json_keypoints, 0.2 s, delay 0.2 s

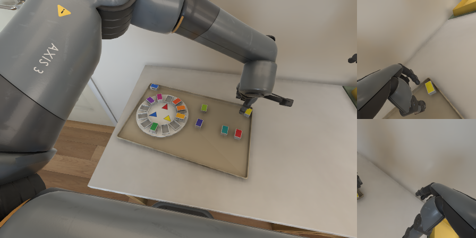R 518 -419 1025, 0 0 -100, 100 0 0, 96, tips 17 -13 122, 29 106 123, 6 107 125, -18 107 121. L 527 -168 837, 0 0 -100, -97 25 0, 26, tips 16 -17 123, 26 -76 125, 6 -44 75, -13 -40 66. Camera 121 11 1275, 57 10 -82, 17 -99 0
{"right": {"points": [518.5, -418.5, 1145.4, 460.4, -418.5, 1025.4, 576.4, -418.7, 1025.3], "thumb": [16.9, -12.7, 121.9], "index": [29.1, 106.0, 123.5], "middle": [5.6, 107.0, 124.6], "ring": [-18.0, 106.8, 121.1]}, "left": {"points": [527.0, -168.4, 957.4, 504.9, -162.7, 837.4, 549.2, -174.3, 837.4], "thumb": [16.4, -17.4, 123.3], "index": [26.1, -75.6, 124.8], "middle": [5.6, -43.8, 74.5], "ring": [-13.1, -40.3, 66.4]}}

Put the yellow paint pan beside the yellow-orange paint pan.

{"right": {"points": [518.7, -418.1, 1145.4, 460.6, -418.0, 1025.4, 576.6, -418.2, 1025.3]}, "left": {"points": [525.7, -195.0, 947.5, 504.7, -190.7, 827.3, 549.2, -201.1, 827.8], "thumb": [16.5, -17.6, 123.4], "index": [26.1, -75.7, 124.8], "middle": [5.6, -43.9, 74.3], "ring": [-13.2, -40.3, 66.5]}}
